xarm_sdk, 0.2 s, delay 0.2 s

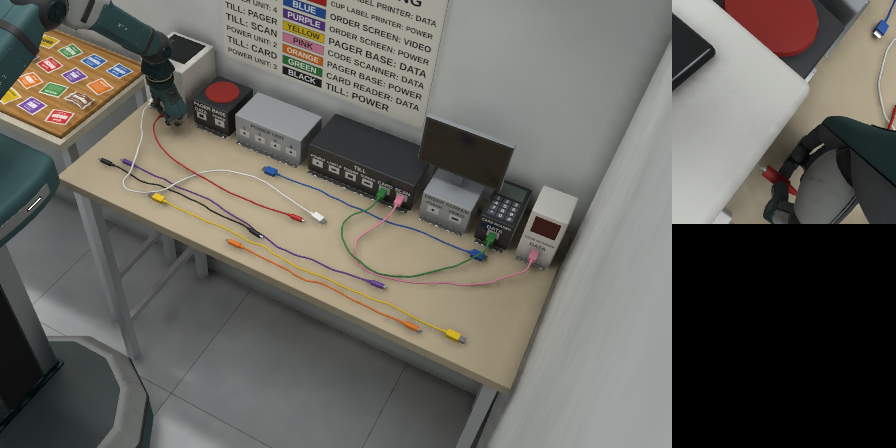R 57 597 880, -60 6 -80, 80 -3 -60, 0, tips 18 35 106, 19 54 108, 6 45 62. Base. Camera 1037 -470 2039, -27 62 -74, 88 46 6
arm.set_servo_cartesian([57.4, 596.7, 880.2, -143.0, -1.9, 86.4])
arm.set_gripper_position(0)
arm.move_thumb(18.1, 34.8, 105.9)
arm.move_index(19.0, 54.3, 108.3)
arm.move_middle(6.4, 45.1, 62.4)
base.move(0.0, 0.0, 0.0)

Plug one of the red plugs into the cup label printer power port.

arm.set_servo_cartesian([57.7, 611.8, 877.8, -142.9, -2.4, 86.1])
arm.set_gripper_position(3)
arm.move_thumb(20.0, 52.1, 95.7)
arm.move_index(23.0, 35.3, 93.3)
arm.move_middle(6.4, 45.1, 62.3)
base.move(-0.1, 0.0, 0.0)
